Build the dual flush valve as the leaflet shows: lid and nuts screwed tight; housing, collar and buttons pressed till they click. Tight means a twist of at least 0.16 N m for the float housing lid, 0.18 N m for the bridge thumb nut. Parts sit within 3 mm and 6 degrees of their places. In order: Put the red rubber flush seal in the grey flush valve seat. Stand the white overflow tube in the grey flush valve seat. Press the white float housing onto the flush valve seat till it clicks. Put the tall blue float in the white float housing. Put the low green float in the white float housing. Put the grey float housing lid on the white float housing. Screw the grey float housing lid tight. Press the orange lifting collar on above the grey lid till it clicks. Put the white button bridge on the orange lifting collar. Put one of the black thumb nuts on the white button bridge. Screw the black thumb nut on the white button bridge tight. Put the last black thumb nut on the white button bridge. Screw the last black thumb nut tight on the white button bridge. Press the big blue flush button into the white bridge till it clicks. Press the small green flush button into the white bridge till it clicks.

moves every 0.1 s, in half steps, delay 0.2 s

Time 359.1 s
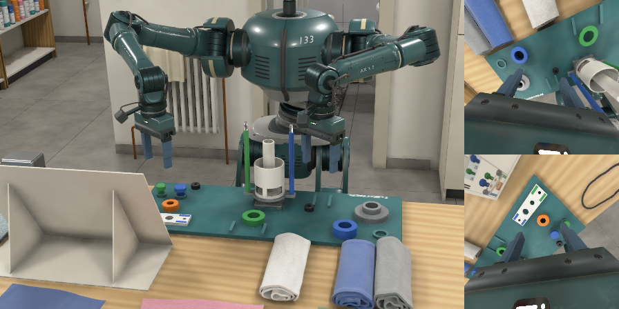C523 R448680659501600499434502575073e422611728 L548680633499600501433499574074e612616672

L540580458500498500500e506540494
L531580467
L517570480
L507554490
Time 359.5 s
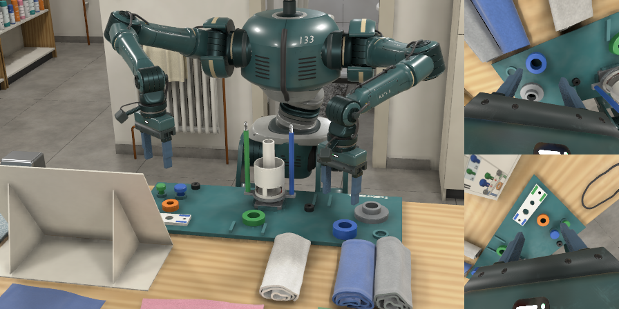C523 R448680658501600499434502575073e422611728 L558697623499600501431499573074e615625671

L502530496
L501510498
hold
hold
